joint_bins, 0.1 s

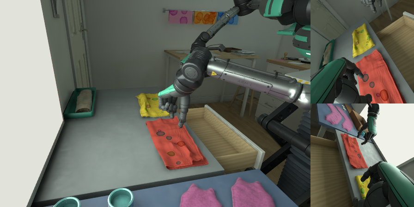R joints 45 103 -68 124 -58 20 124, 384 -315 844, 14 7 -99, 67 73 15, 26, tips 15 18 124, 15 75 125, 6 44 74, -10 40 66, -22 39 59. L joints 55 10 -48 71 65 -72 -43, 538 -52 813, 0 0 -100, -14 99 0, 26, tips 15 -18 125, 15 -75 125, 7 -44 74, -10 -40 66, -21 -39 59. Torso joints 237. Base. Camera 731 447 1089, -22 -89 -39, -97 23 2

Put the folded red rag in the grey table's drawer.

129 123 132 121 127 142 123 70 128 128 128 128 128 128 128 128 128 128 128 128 128 128 128 129 126 127 124 130 127 123 71 128 128 128 128 128 128 128 128 128 128 128 128 128 128 128 128 128 128 128
